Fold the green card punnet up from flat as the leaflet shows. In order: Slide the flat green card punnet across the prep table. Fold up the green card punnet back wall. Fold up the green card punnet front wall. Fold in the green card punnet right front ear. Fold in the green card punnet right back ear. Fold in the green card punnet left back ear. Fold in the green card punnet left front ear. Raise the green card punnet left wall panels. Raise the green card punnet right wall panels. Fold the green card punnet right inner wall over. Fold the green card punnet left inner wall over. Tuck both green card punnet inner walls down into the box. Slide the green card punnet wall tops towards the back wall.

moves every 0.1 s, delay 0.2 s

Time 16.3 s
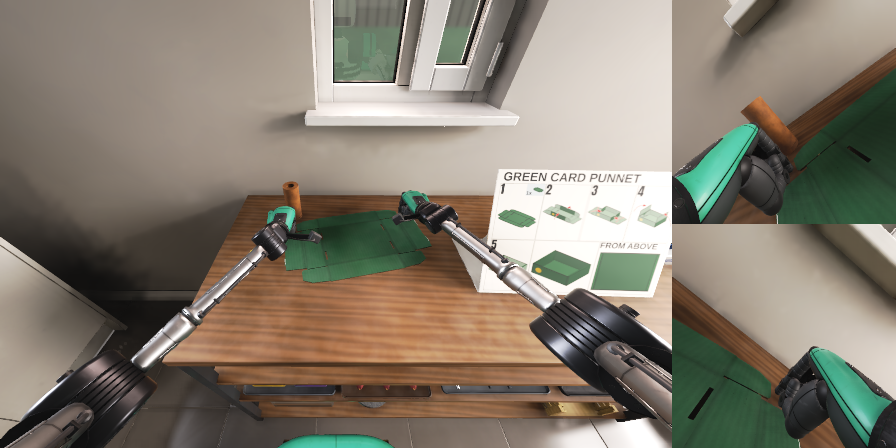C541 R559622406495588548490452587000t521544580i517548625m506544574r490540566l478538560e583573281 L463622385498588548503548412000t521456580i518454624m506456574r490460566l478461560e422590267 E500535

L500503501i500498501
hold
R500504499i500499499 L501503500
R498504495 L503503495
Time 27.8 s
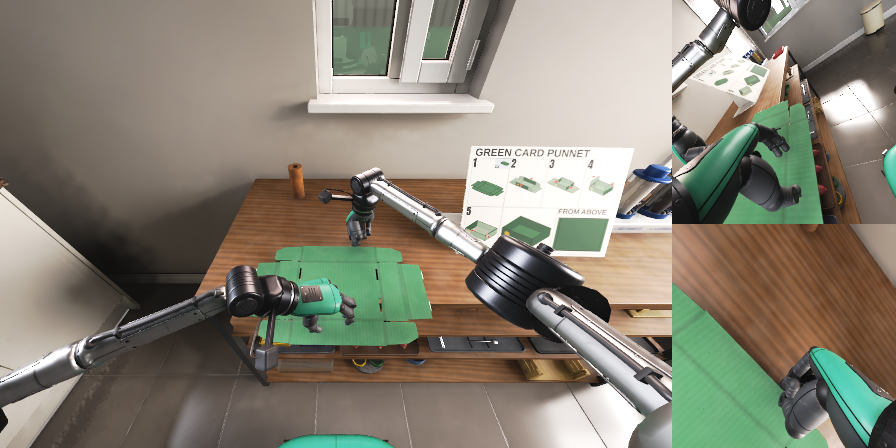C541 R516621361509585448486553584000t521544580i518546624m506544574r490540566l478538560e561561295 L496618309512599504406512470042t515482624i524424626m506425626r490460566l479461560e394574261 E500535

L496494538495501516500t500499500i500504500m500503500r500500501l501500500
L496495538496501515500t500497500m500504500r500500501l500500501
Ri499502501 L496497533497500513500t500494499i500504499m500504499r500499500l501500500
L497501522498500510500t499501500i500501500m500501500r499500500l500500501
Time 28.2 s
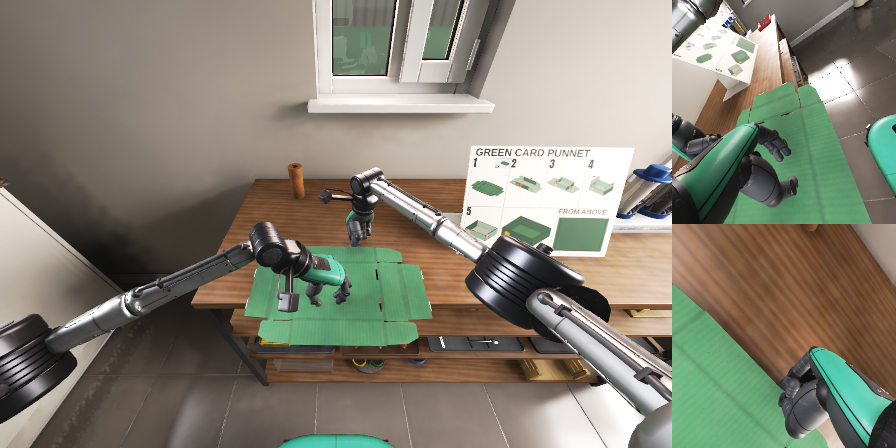C541 R516621361509585448486553584000t521544580i518545624m506544574r490540566l478538560e561560294 L494616321492600497405492470031t516476624i524430625m506430625r490460566l479461559e402572272 E500535

Ri499504501 L499506513499500506500t499501500m500499500r500501500l501500500
L500510506m500498501r500500501l500500501
Ri499504501 L500513501
L500514499500500500500
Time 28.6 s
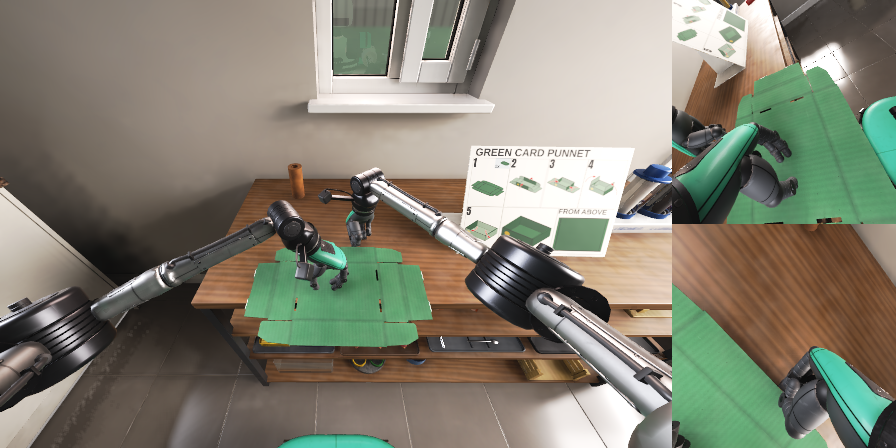C541 R516621361509585448486553584000t521544580i518545623m506544574r490540566l478538560e561561295 L492617330480598493407479470029t515475624i524431626m506431625r490460566l479461560e411570280 E500535

L499515499i500499500
Ri499505501 Lr500500499l500500499
Li501495501m501495501
Ri499505501 Li501494502m501494502
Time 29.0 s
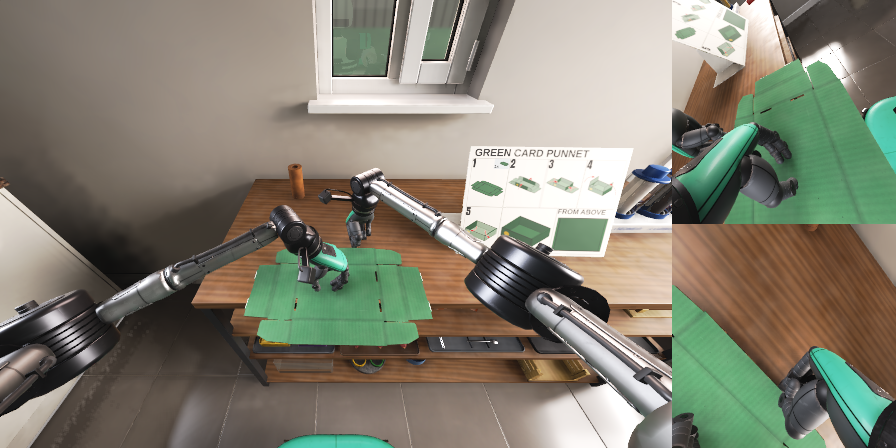C541 R516621362509585448486553584000t521544580i518546624m506544574r490540566l478538560e560561295 L493619331482598495407481470026t515476624i523435624m506435624r490460567l479461560e412571280 E500535

Ri498506502 Li501493502
R500498499501500500500 Li501492503m500493503
R499493494505500501500i498506502 Lm500493503
R498488489509500502500i499505501 Li501491503m500492503
R499485486510499502500
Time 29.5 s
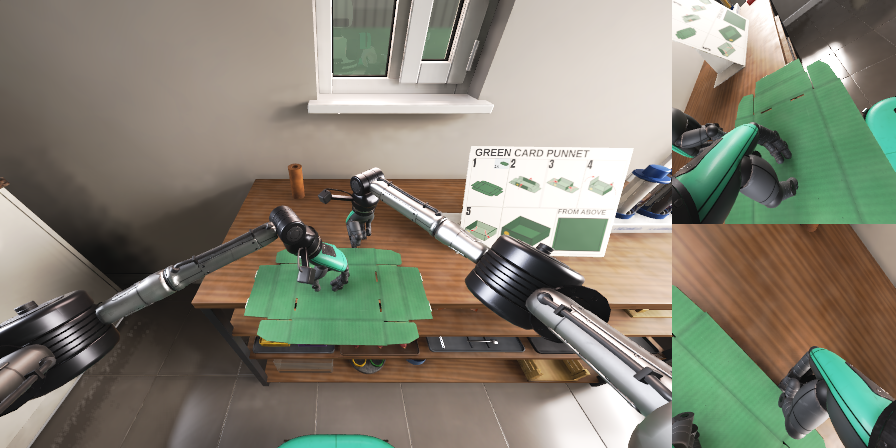C541 R516620361509586449486552584000t521544580i517549625m506544574r490540566l478538560e564562294 L493619331482598495406481470027t515476624i523434624m506433624r490460566l478461559e411571280 E500535

R499484485510499502500i500498499 Li501490502m501492502
R499486482511500502500i500496499 Li501489502
R499489480511500502500i500495499e529504487 Li501488502m501492502
R499494480510500502500i500494498e526504487 Lm500492503
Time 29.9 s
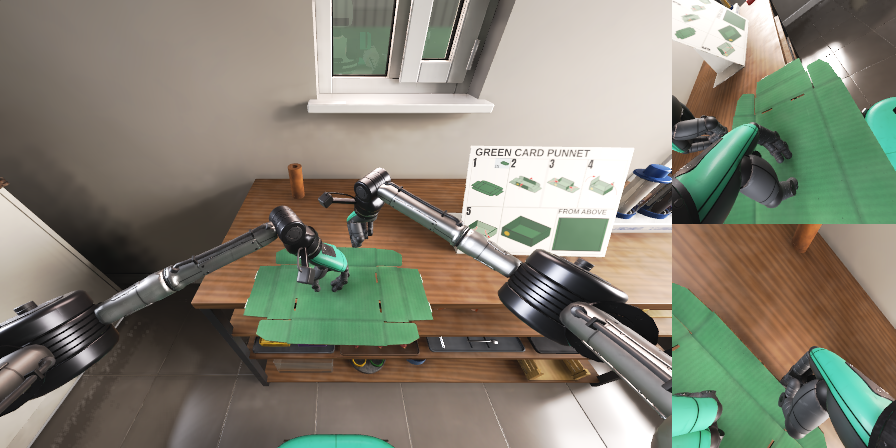C541 R516615357507592461484540590000t521544580i516558627m506544574r490540566l478538560e574564290 L493619330482598494406481470028t515476624i523434625m506432625r490460566l478461559e411571280 E500535

R499498480509500502500i501493498 Li501488503
R499502481508499502500i501490497
R499504482507499502500i502486496 Li501487503
R500507483507500502500i502486496 Li502486502
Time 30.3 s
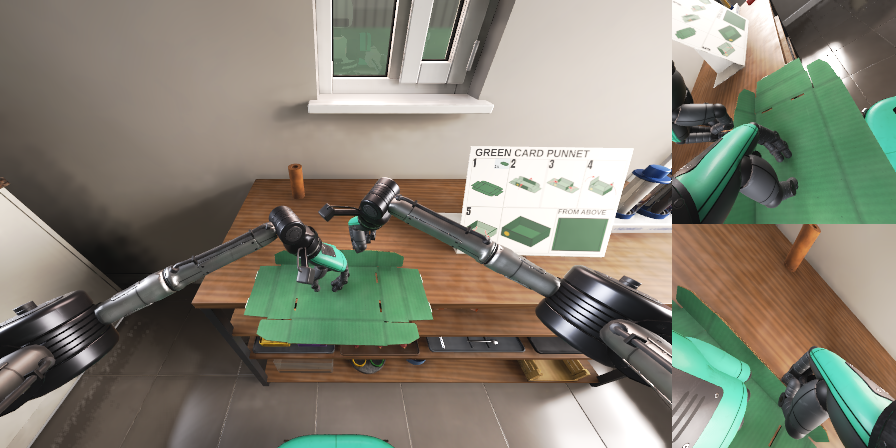C541 R516612350504597477484523596000t521544580i515560627m506544574r490540566l478538560e585566285 L493619331482598494406481470029t515476624i523433625m506431625r490460566l478461559e411571280 E500535

R500509486506500502500i502486496
R500509489 Li502485501
R499509491501499500500
R500508494i502487495 Li502485501m501494502
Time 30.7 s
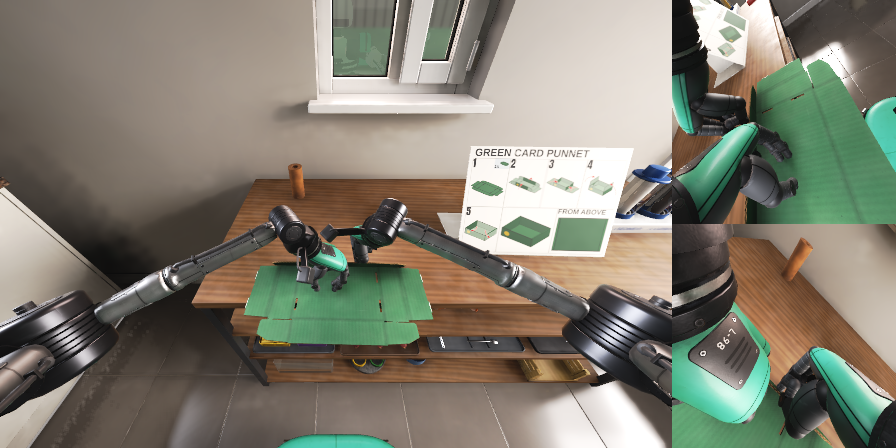C541 R516613344502599489483511598000t521544580i516553626m506544574r490540566l478538560e592569280 L493619331482598495406481470029t515476624i523433626m506430626r490460566l478461559e411571280 E500535

R500507495499500500500i502487495 Li502484501
Ri502486495
R500504498i502487495
R499500504497500499500i503486495 Li501485502m500495503
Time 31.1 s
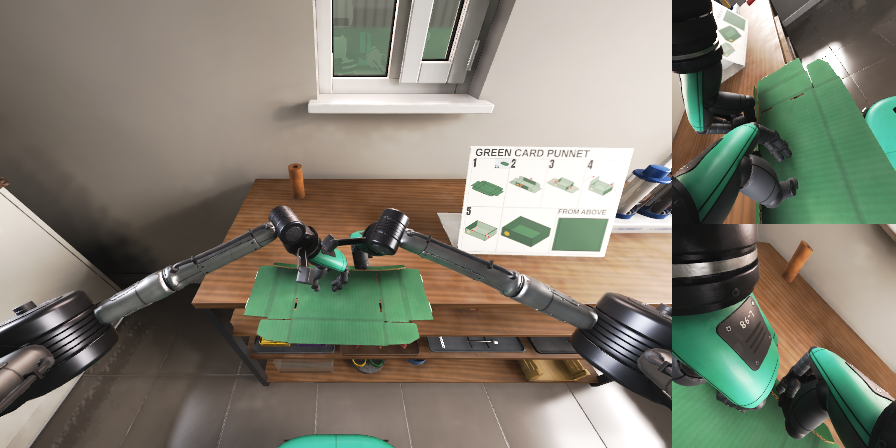C541 R516615342501600491483509598000t521544580i517551626m506544574r490540566l478538560e593570278 L493619331482598495406481470030t515476624i524432625m507430625r490460566l478461559e411571280 E500535

R499496511495500499500i503485494 Li501485502
R500494518491499498500i502486494 Li501484502
R500496522488499498500
R499499524487500498500 Lm500495502
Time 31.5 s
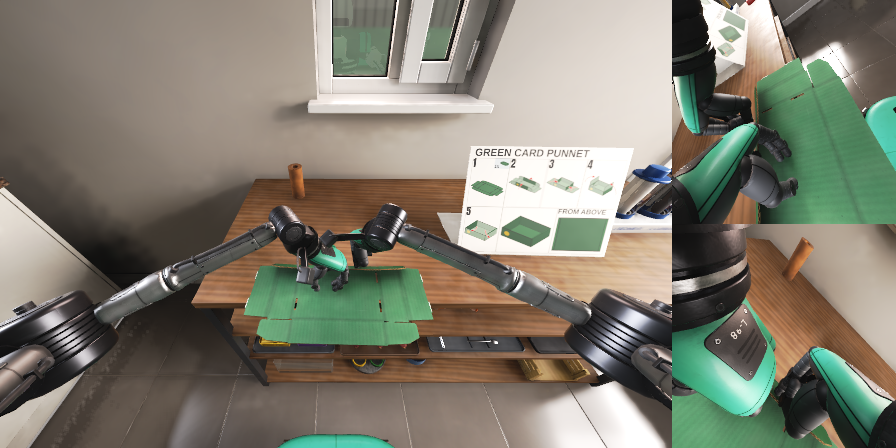C541 R516614345502599486483514598000t521544580i520542622m506544574r490540566l478538560e589568282 L493619331482598495406481470030t515476624i524431625m507430625r490460566l478461559e411571280 E500535

R501500522491499498500i499495498
R505495517502496501500i499498499
R509490510512494503500i499497499e519496493 Li502485502
R512487505516493504500i499499499 Lm500496502e500499501
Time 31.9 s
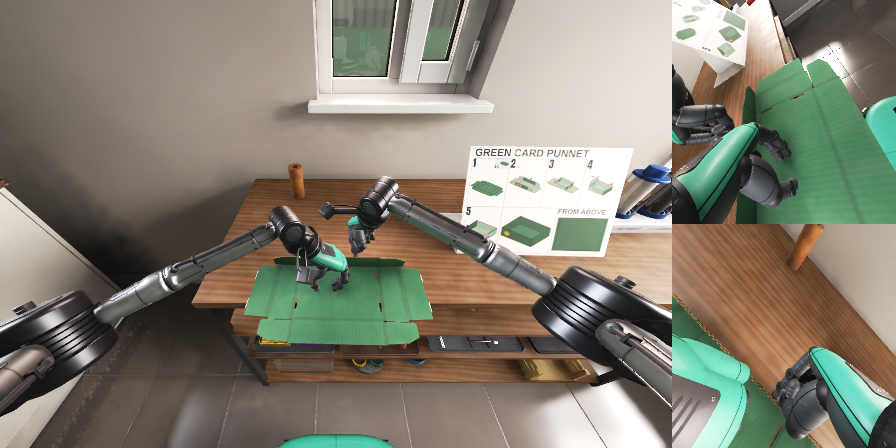C541 R516612353505596472482529594000t521543580i520538621m506544574r490540566l478538560e583566287 L493619331482598495406481470031t515476624i523431625m506430625r490460566l478461559e411571280 E500535

R512486501515492505500i498499499
R512486495513491505500i497505502
R512485490512490506500i498507503
R513484488512489506500i499507503
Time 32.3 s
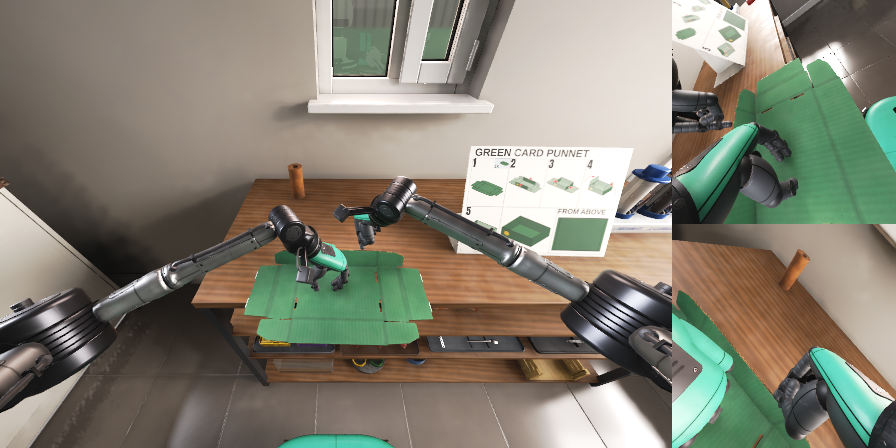C541 R520607355502600491472509596000t521544580i519539621m506544574r490540566l478538560e592565282 L493619331482598495406481470031t515476624i523431625m506430625r490460566l478461559e411570281 E500535

R513485487512489506500 Li502485502m499497502
R513485486512489506500
R512485487512489506500
R512485487511489506500 Lm500497502
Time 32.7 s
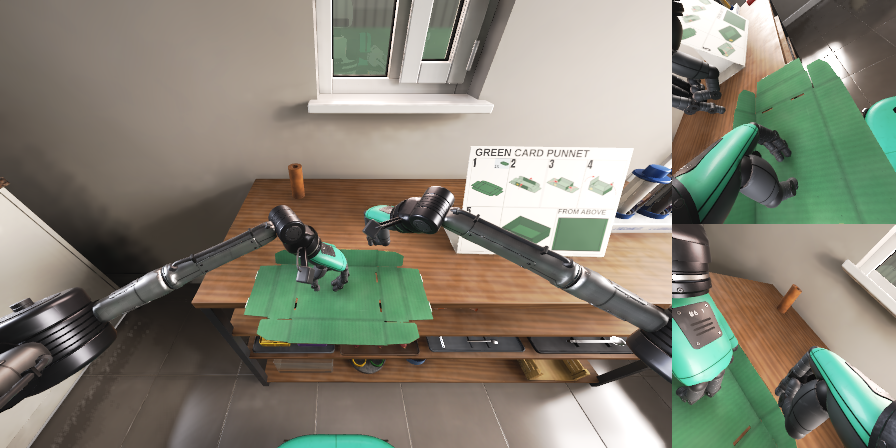C541 R525600350494599509458489590000t521544580i517547624m506544574r490540566l478538560e605563272 L493619331482598495406481470031t515476624i523431625m506430625r490460566l478461559e411570281 E500535

R511488490509491505500 Li503485502
R506494495505495503500
hold
hold
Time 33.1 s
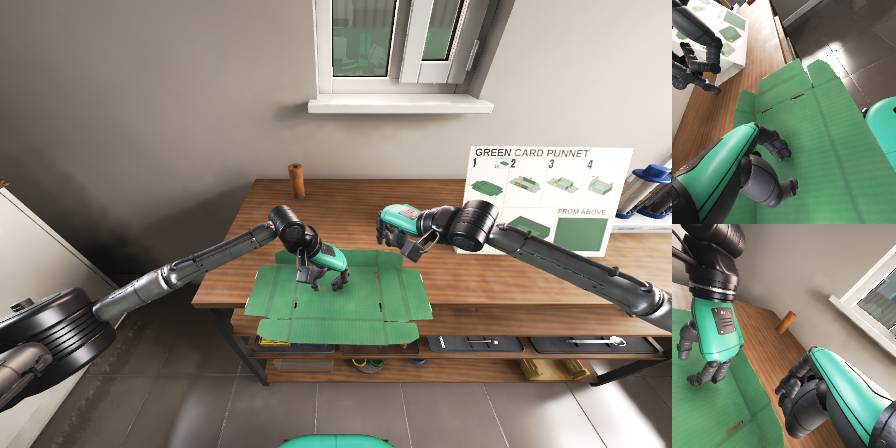C541 R529594345484596524446471579000t521544580i517548624m506544574r490540566l478538560e616558260 L493619331482598495406481470030t515476624i523431625m506430626r490460566l478461559e411570281 E500535

R500501502 Li503484502
Lm500497501
hold
R501501502 Lm500498501
R501501503
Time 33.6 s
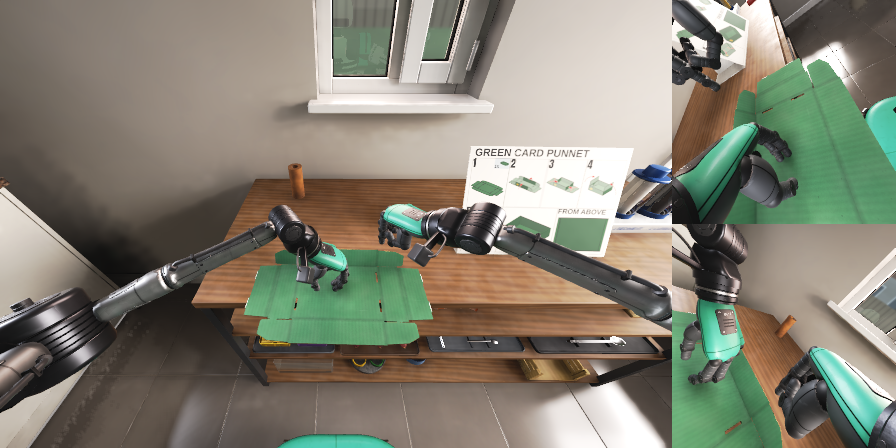C541 R530593345482595525446469578000t521544580i517548624m506544574r490540566l478538560e616558259 L493619331482598495406481470030t515476624i524431626m506430626r490460566l478461559e411570281 E500535

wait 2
R500501501
Lm500498500
Rt500500505i499506502m500500502
Rt499495524i499521505m499503518
Rt496475541i501541503m499522540 Lm500499500
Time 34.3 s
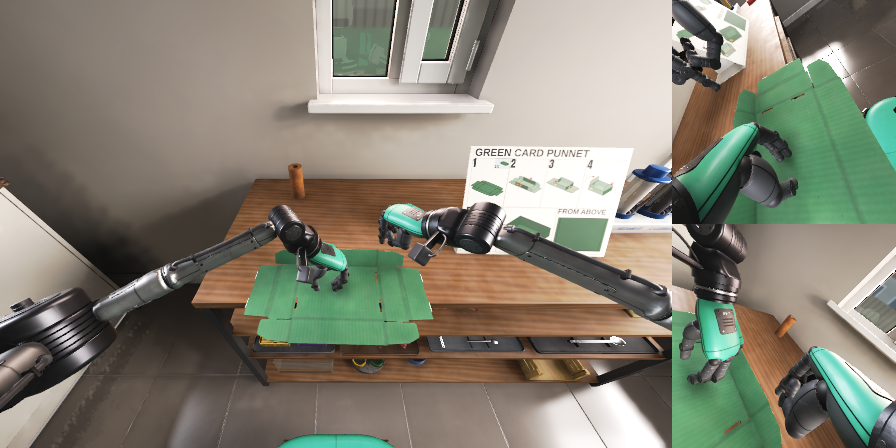C541 R530593345482595525446469578000t521544581i517549625m506544575r490540566l478538560e616558259 L493619331482598495406481470031t515476624i524431626m506430626r490460566l478461559e411570281 E500535

Rt495452537i503547499m500544545l501500500
Rt496450519m501553531 Li502483501m499500500
Rt499471503i503514497m501537511
Rt499488498i505508498m501520501 Lm500501500
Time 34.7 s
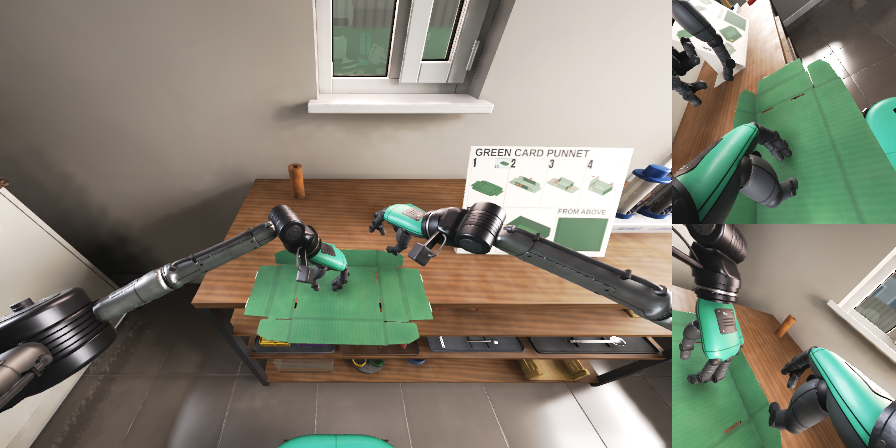C541 R530593345482595525446469578058t516511625i519594627m505574621r490540566l478538560e616558259 L493619331482598495406481470031t515476624i524431626m506429626r490460566l478461559e411570281 E500535

Rt499495498m501511499l501501500
hold
Rt500497499m500503500
R499503496501499501500t500507501i500494501m500495500
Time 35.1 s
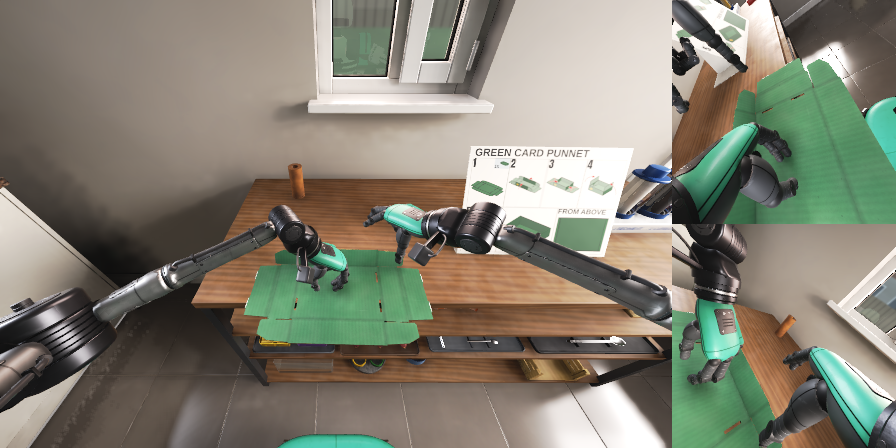C541 R530593345482595525446469578096t515489623i524606624m507606625r490540566l479539560e616558259 L493619331482598494406481470030t515476624i524431625m506430625r490460566l478461559e411570281 E500535

R496511478504497503500t500514502i500488501m500489500 L498510499
R493518461507495506500t500516501i500486501m500488500 L498509499
R491520452508494507500t500512500i500489500m500488500 Lm500501501
R490520452508493507500t500511500i500489500m500488500 Lm500501500
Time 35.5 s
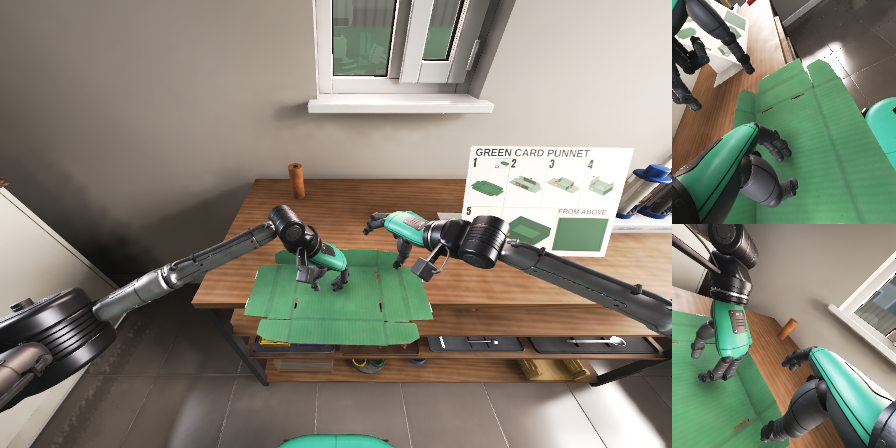C541 R528597336477593530444462574079t515501625i524594626m507596625r490540566l479539560e620558252 L493619331482598494406481470031t515476624i524430625m506430625r490460566l478461559e411570280 E500535

R489520453508493507500t500506500i500496500m500489500 L499509499
R489521454507494507500t500505500i500496500m500495500e505505466
R489522456506496506500t500502500i499500500m499500500e500511466
R488522460505498505500t500508500i499496500m500498500r500500498l500500499e493522462 Li502485502
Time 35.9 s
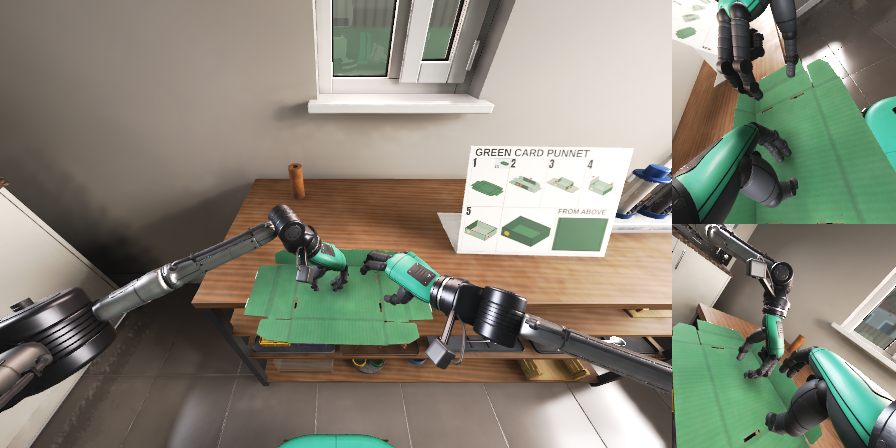C541 R523604318467587537442450564059t515510625i524585626m506584625r490540566l479539560e623558241 L492619331482598494406481470030t515476624i524430625m506431625r490460566l478461559e411570281 E500535

R487524464503501503500t500499500i500501500m500499500r500500499l500499500
R487527469502504502500t500506500i500496500m500495500r500500499l500500499 Lm500499500
R489527480501505501500t500497500i501499500m500499500r500500501l500500501
R493527492500504500500i500498500
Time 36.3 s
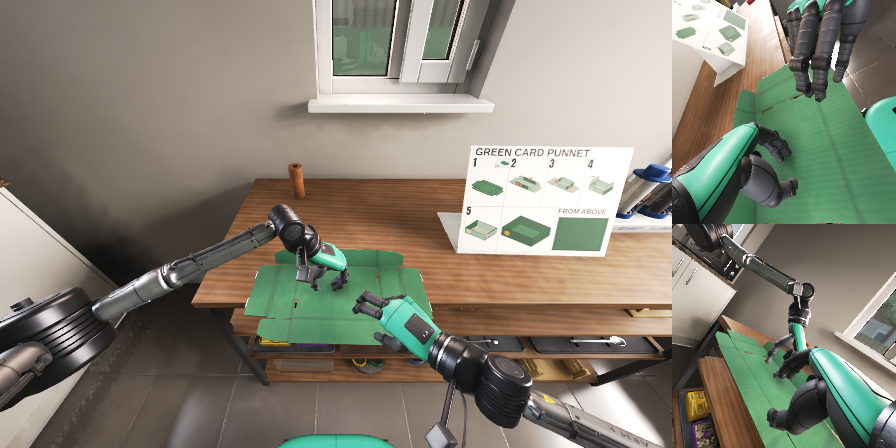C541 R518613302461582542445442560054t515514625i523584626m506583625r490540565l479539559e620566225 L492619331482598494407481470030t515476624i524430625m506431625r490460566l478461559e411570281 E500535

R496521505500502500500
R498514513500502500500l501500500 Li502486502
R500506519
R500501520
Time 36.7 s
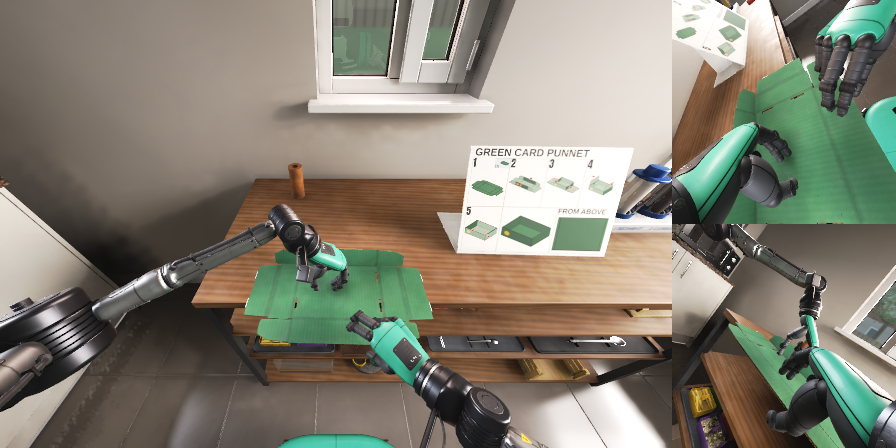C541 R515623299462581545448441562054t515512625i524582626m506582625r490540566l478539560e612577213 L492619331482598494407481470031t515476624i524430626m506430625r490460566l478461559e411570281 E500535

R500491514
R501483507499502499500
R501479505498505499500 Li502486501
R500479505498506499500t498504500
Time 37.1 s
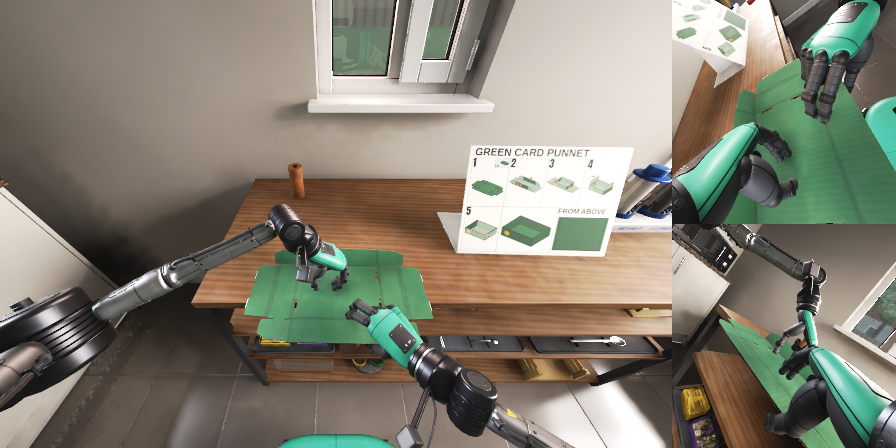C541 R515620305464581545449442563058t517508624i523582626m506582625r490540566l479539560e612578220 L492619331482598494407481470031t515476624i524430626m506430625r490460566l478461559e411570281 E500535

R500480507498506498500t498506500
R500481510498507498500t497508500e502498516
R500482513497507498500t498509500e499501517
R501485515497507498500t498510500e496505515 Li503488501
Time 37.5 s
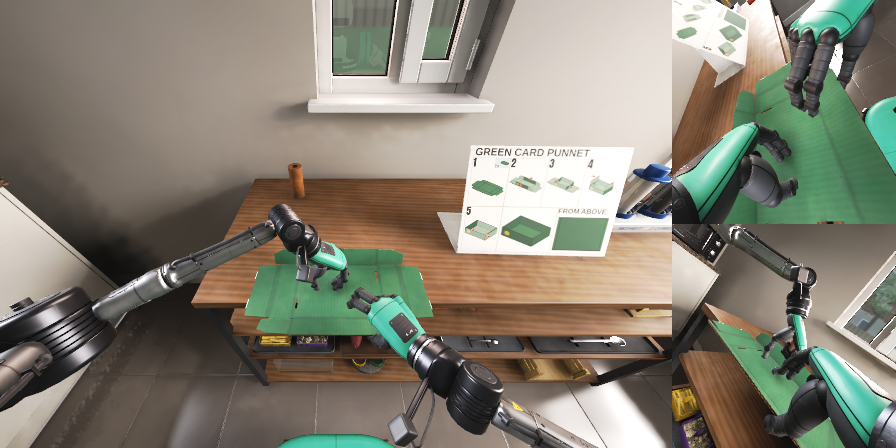C541 R515614307469583546454444569060t516507624i523582626m506582625r490540566l479539560e613577223 L492619331482598494407481470031t515476624i523429626m506430625r490460566l478461559e411570281 E500535

R500488517497507498500t499510500e493508515
R500491519497507498500t499512499e491510515 Li503489501
R501494520498506499500t499514499e491510514
R501498519499505499500t499515499e491509513 Li502490501
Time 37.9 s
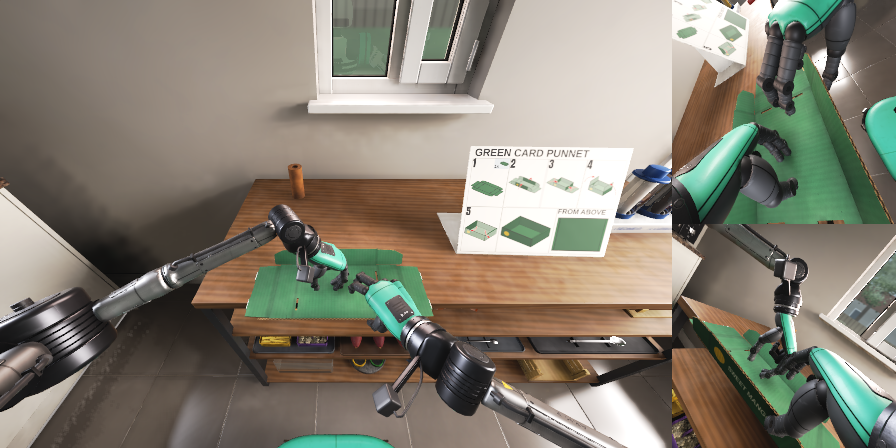C541 R515609314476586546460448576061t515506625i523582626m506582625r490540566l479539560e611579229 L492619331482598494407481470032t515476624i524428626m506430625r490460566l478461559e411570281 E500535

R500501518t499516499e493507511 Li502491502
R500503517t499516499e494504508
R500504514500500500500t499516499
R501506513t499515499 Li503492501
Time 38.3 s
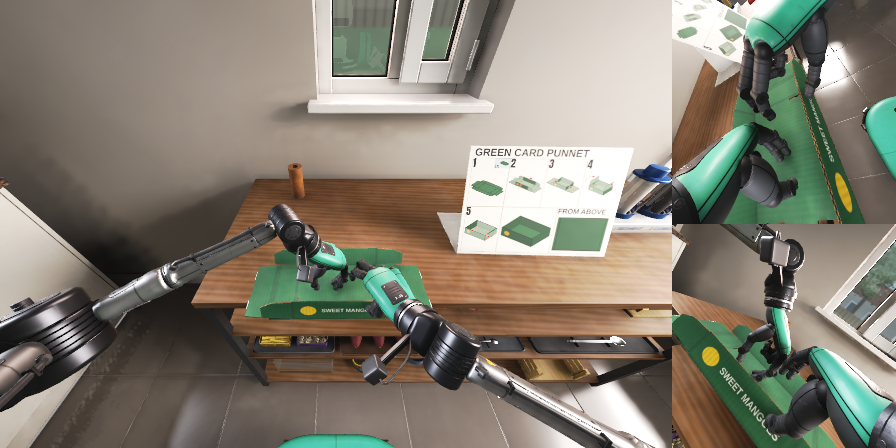C541 R516609320479587545464450579058t515508624i523582626m506582625r490540566l479539560e608583234 L492619331482598495407481470032t515476624i524429626m506430625r490460566l478461559e411570281 E500535

R501507511
R501507508 Li503493501
R501506506t498507499
R501505505t498506499 Li503494501
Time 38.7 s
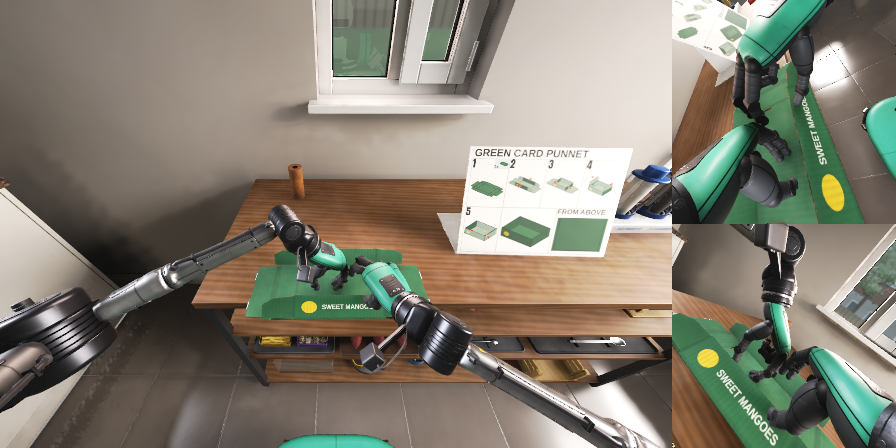C541 R516610324479587545464451579051t516516624i523582626m506582625r490540566l479539560e606584237 L492619332482598495407481469032t515476624i524428626m506430625r490460566l478461559e411570281 E500535

R501501500
R501497493t498505500 Li503495501
R501495486501499500500t498503500
R500496481501498500500t498501500 Li502495501
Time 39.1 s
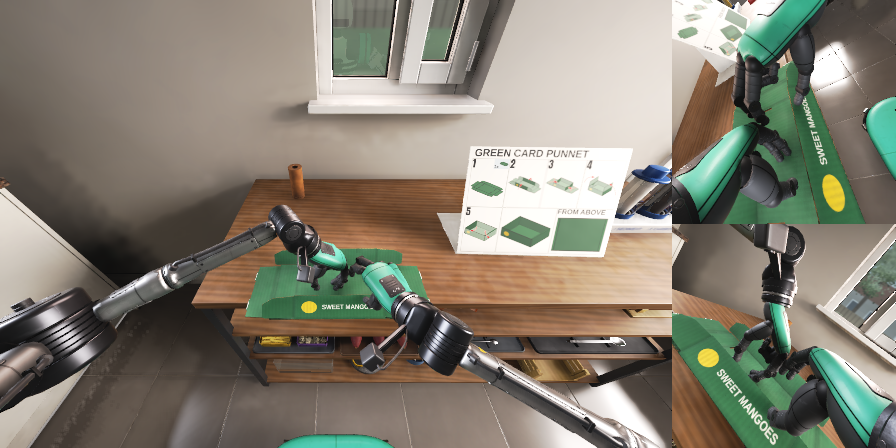C541 R516609322479587545464451579049t515518624i523582626m506582625r490540566l479539560e607583236 L493619331482598495407481470031t515476624i524429626m506430625r490460566l478461559e411570280 E500535

R500500479502496501500t499498500
R499504480503494501500t499497500
R499504487502495501500t500496501
Rt500495501 L498509496i501496501
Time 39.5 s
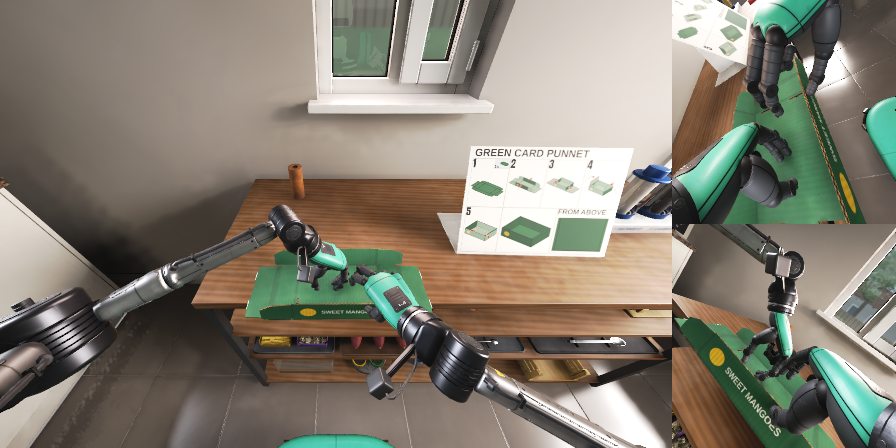C541 R516608315477586546461449577048t514518624i523582626m506582625r490540566l479539560e609581232 L493619331482598495407481470031t515476624i524429625m506430625r490460566l478461559e411570281 E500535

hold
Rt500497500
Rt501498500
hold
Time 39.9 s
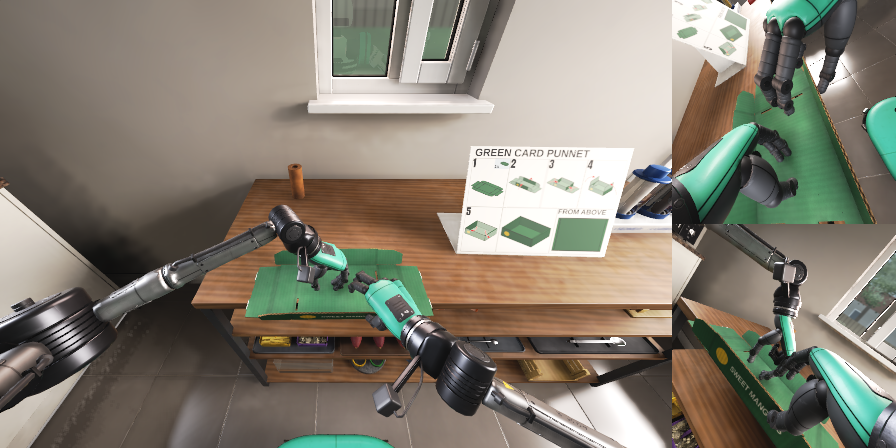C541 R515609312475585546459447575054t514513625i523582626m506582625r490540566l479539560e611579229 L493619331482598495407481470031t515476624i524430625m506430625r490460566l478461559e411570280 E500535

Li502497501
hold
R500500500t500499499m500499500
R504501498500495500500t500501500i500499500
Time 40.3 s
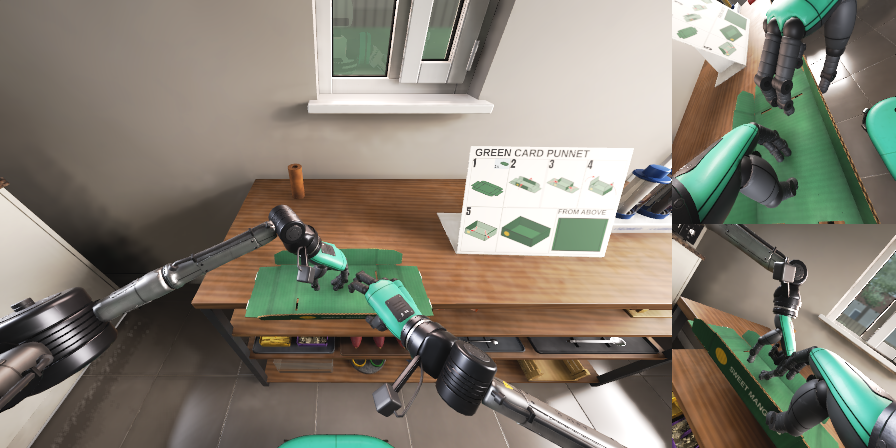C541 R515609313475585546459448575055t515511625i523582626m506582625r490540566l479539560e611579229 L493619331482598495407481470031t515476624i524430625m506430625r490460566l478461559e411570280 E500535

R510503495500488500500t500508499i500496499m500496499r500500499l500500499
R515504493501484500500t501516498i500492499m500493498r500500497l500500497 Li501498501
R515504492501482501500t501520497i499490499m500490498
R515504492500482501500t499496501i500502501m500502501r500500501l500500501
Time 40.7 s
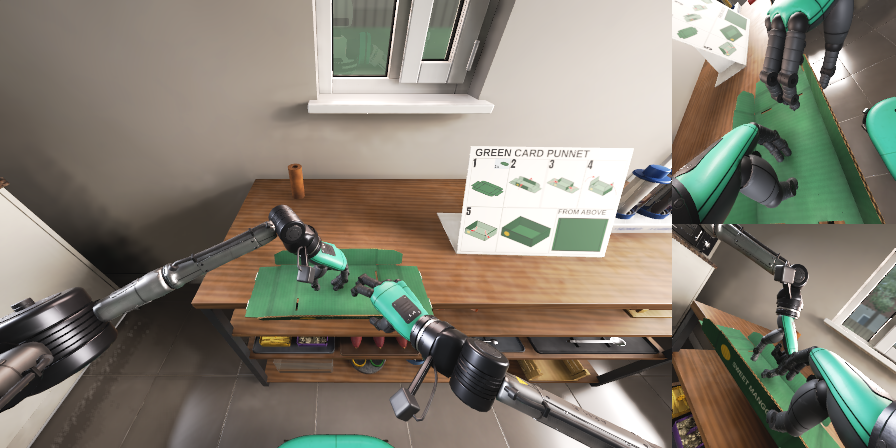C541 R519610311469585543449447568045t516518624i523577625m506578624r490540565l479539559e618570229 L493619331482598495407481470031t515476624i524430625m506430625r490460566l478461559e411570280 E500535

R515503494500482501500t498488502l500500502
R515503495501482501500
R515503497501482501500t500496500
R516503500501482501500
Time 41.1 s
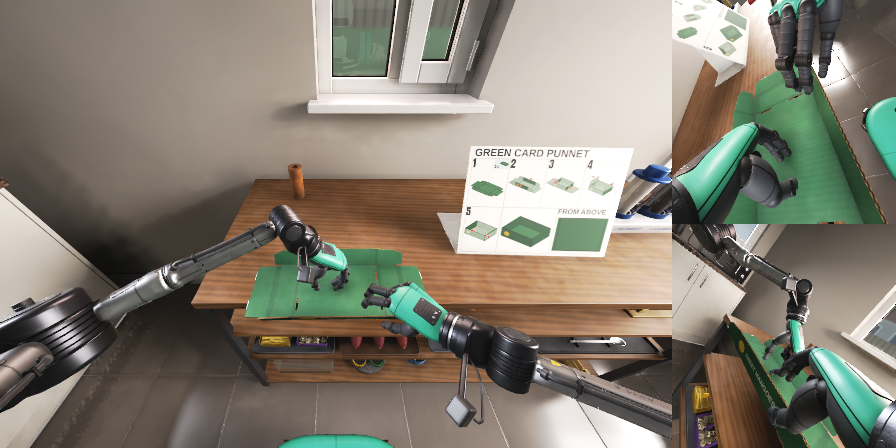C541 R525611307457584534434446552050t514514625i523579626m506579625r490540566l478539559e625555232 L493619331482598495407481470031t515476624i524430625m506430625r490460566l478461559e411570280 E500535

R517503502500482502500 Li502498501
R517504502500482502500
R517504501500482501500
R513502506500486500500
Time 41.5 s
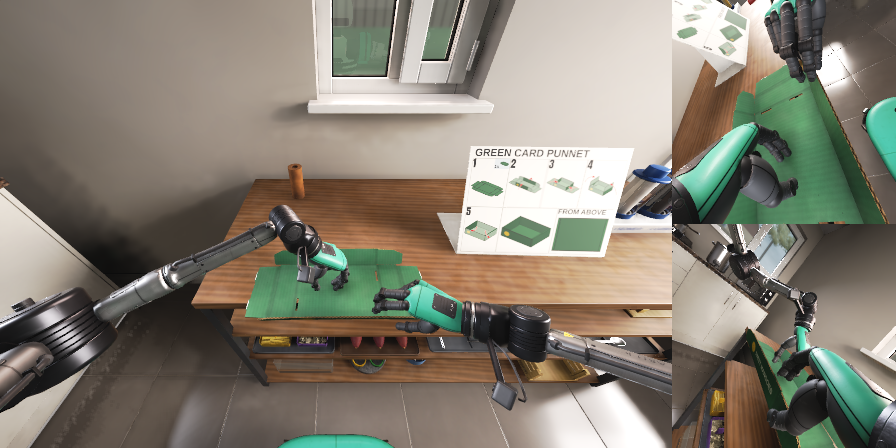C541 R530612307449582524425443535050t515514625i523579626m506579625r490540566l478539559e626548236 L493619331482598495407481470031t515476624i524430625m506430625r490460566l478461559e411570280 E500535

R508498516 Li501498501
R502496522
R497496524
R491497523
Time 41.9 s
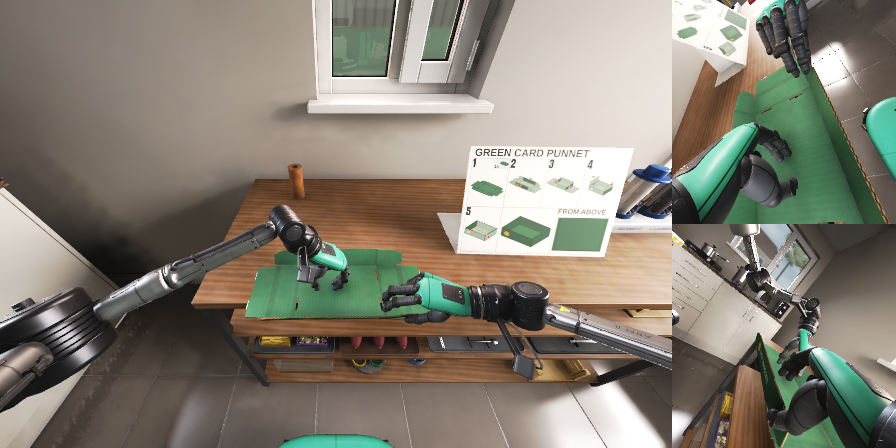C541 R535612312445582516421443523050t516514625i523579626m506579625r490540566l478539559e625551241 L493619331482598495407481470031t515476624i524430626m506430625r490460566l478461559e411570280 E500535

R487498521
R483499518 Li502499501
R481500515t498501500
R479501510
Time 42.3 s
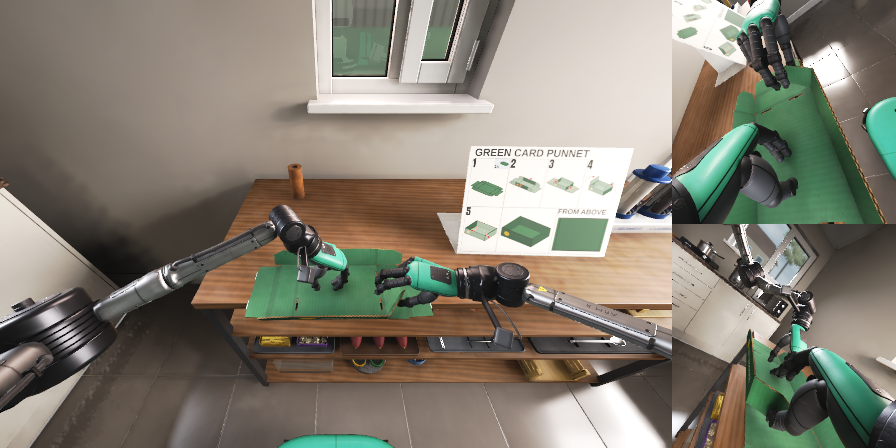C541 R530611321445582516421443523051t516514625i523579626m506579625r490540566l478539559e621556247 L493619331482598495407481470031t515476624i524431626m506430625r490460566l478461559e411570280 E500535

R478500505
R478500499 Li501498500
R479500495
R481502492
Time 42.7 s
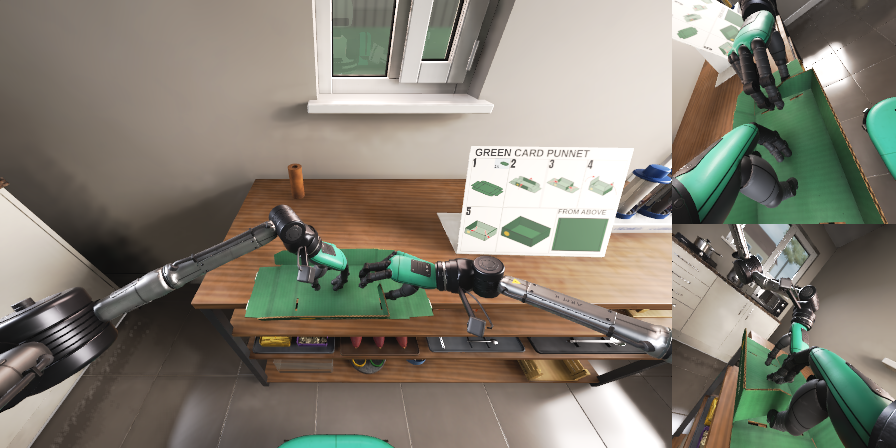C541 R523611324445582516421443523051t514514625i523579626m506579625r490540566l478539559e619559252 L493619331482598495407481470030t515476624i524431626m506430625r490460566l478461559e411570280 E500535

R484503490t500502499
R489503490t501502499
R493502493
R501500500
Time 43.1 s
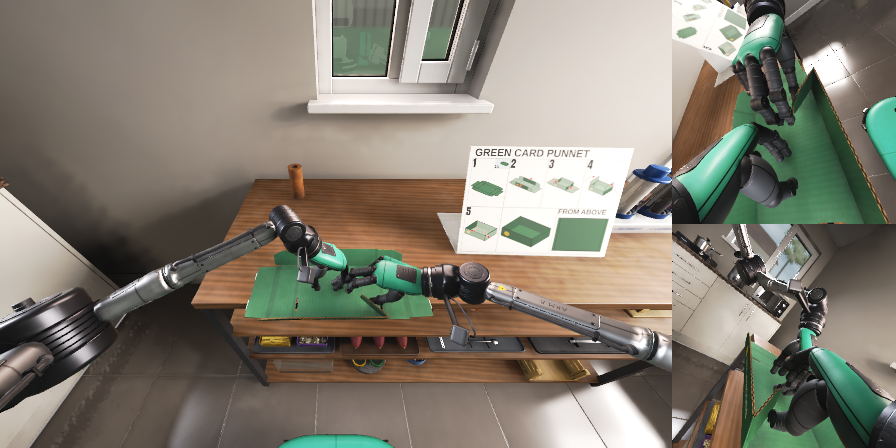C541 R515612320445582516421443523050t514515624i523579626m506579625r490540566l478539559e617561254 L493619331482598495407481470030t515476624i524431625m506430625r490460566l478461559e411570280 E500535

R510497510
R518496514t502500501
R521497511 Lm500501500
R522494508t501499501
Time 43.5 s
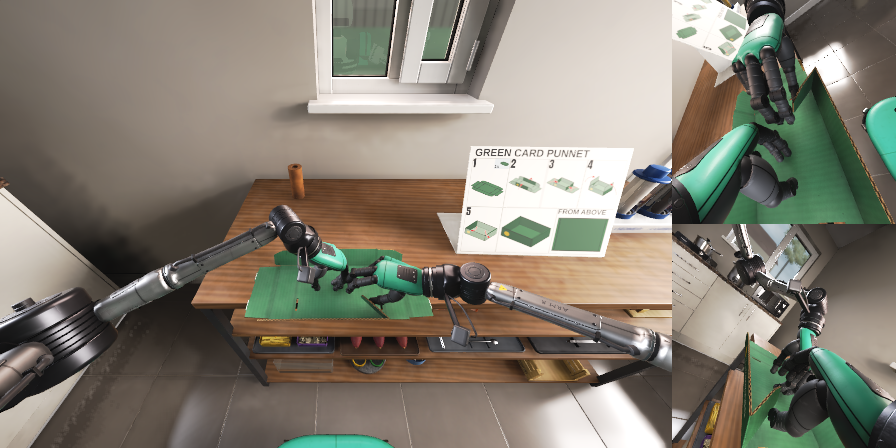C541 R518611322445582516421443523049t515515624i523579626m506579625r490540566l478539559e618560253 L493619331482598495407481470030t515476624i524431625m506430625r490460566l478461559e411570280 E500535

R520486509t500499500 Li501498502
R518481516
R515481525 Lm500499500
R512484534 Li501498501
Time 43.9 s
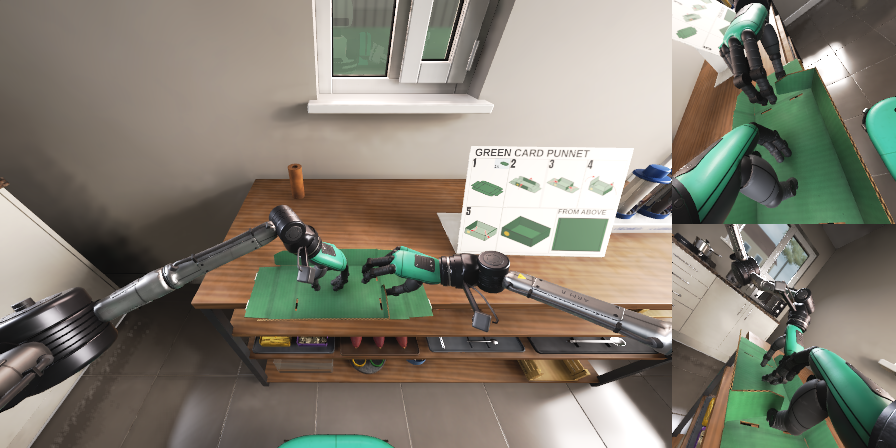C541 R527606327445582517421443523050t515514624i523579626m506579625r490540566l478539559e620557252 L493619331482598495407481470030t515476624i524431626m506431625r490460566l478461559e411570281 E500535

R510487541
R508491545
R505497546 Li501497500
R502503544
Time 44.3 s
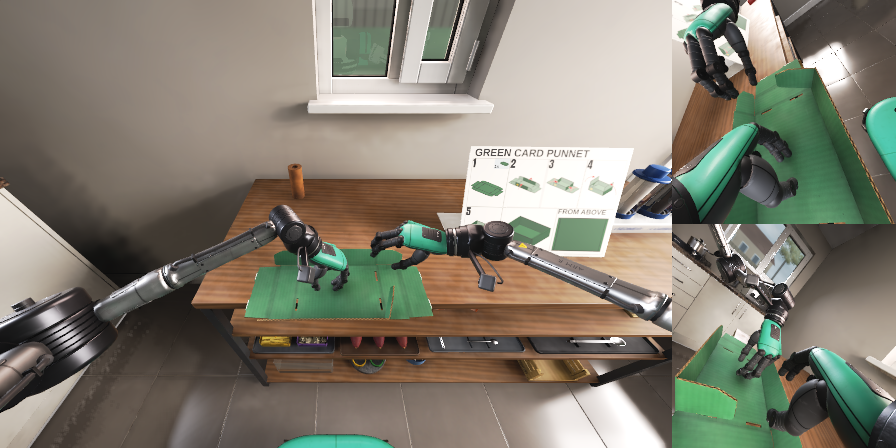C541 R532601343445582516421443523050t515514624i523579626m506579625r490540566l478539559e615558261 L493619331482598495407481470030t515476624i524431626m506430625r490460566l478461559e411570280 E500535

R500508540
R500514530
R500519517
R500523508
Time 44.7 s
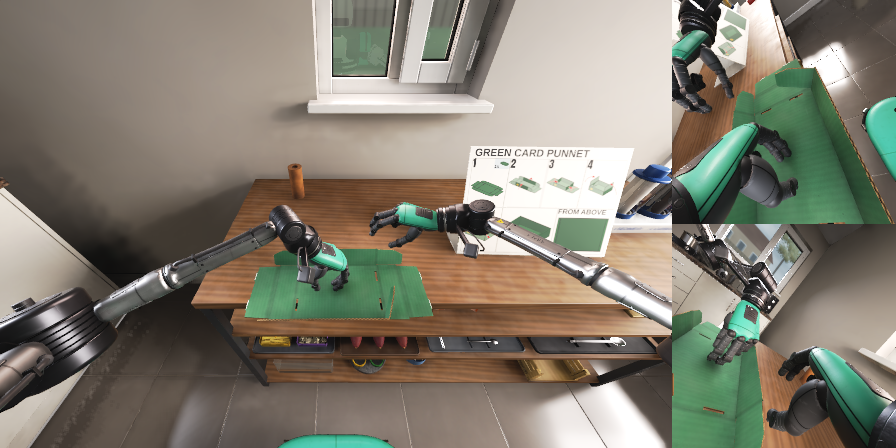C541 R533603358445582516421443523050t515514624i523579626m506579625r490540566l478539559e607561270 L493619331482598495407481470030t515476624i524431625m506430625r490460566l478461559e411570280 E500535

R499525503
R501517494
R505504483
R504496476
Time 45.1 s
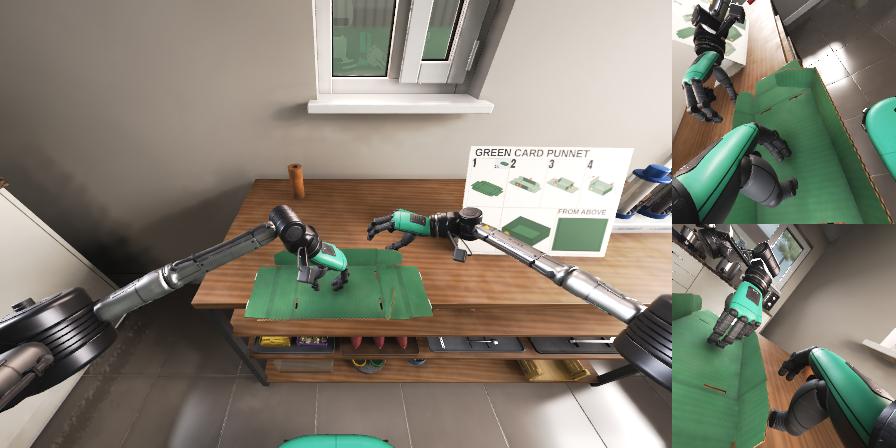C541 R533613360445582516421443523050t515514624i523579626m506579625r490540566l478539559e601566273 L493619331482598494407481470030t515476624i524431625m506430625r490460566l478461559e411570280 E500535

R499495475
R493497477
R489498479
R485500482
